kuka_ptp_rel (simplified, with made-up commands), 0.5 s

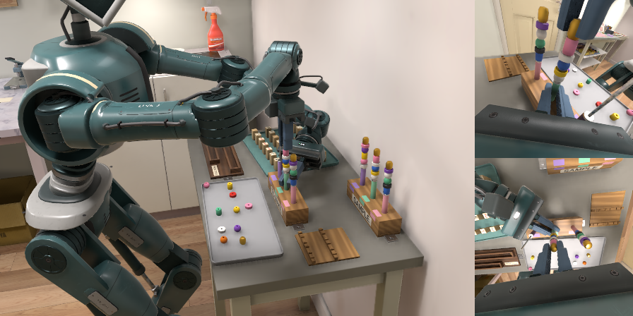R joints 96 17 -88 87 -85 94 -130, 470 -28 971, 0 0 -100, 34 -94 0, 13. L joints 72 19 -96 58 -24 73 -104, 471 -27 866, -44 -83 -34, -88 47 0, 11. Torso joints 353. Base. Camera 423 -1051 1478, -6 88 -47, 100 4 -6

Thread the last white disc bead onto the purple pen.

R: PTP_REL {A1 0.00, A2 0.11, A3 0.02, A4 0.21, A5 -0.01, A6 0.00, A7 0.10}
R: GRIP(23.3)
L: PTP_REL {A1 -0.04, A2 -0.30, A3 0.02, A4 -0.70, A5 0.15, A6 0.71, A7 0.06}
L: GRIP(22.1)
